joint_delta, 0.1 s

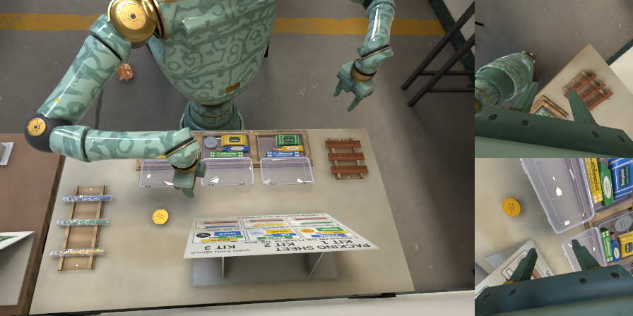R joints 55 65 -62 127 105 -107 43, 372 -278 106, 4 5 -100, -75 66 0, 68. L joints 60 63 -60 123 115 -117 4, 390 288 133, 0 -1 -100, 100 0 0, 60. Torso joints 354. Base. Camera 675 -378 883, -35 29 -89, 54 84 6

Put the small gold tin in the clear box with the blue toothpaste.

R448578544452496579210500 L500500499500500499501500 B500500500
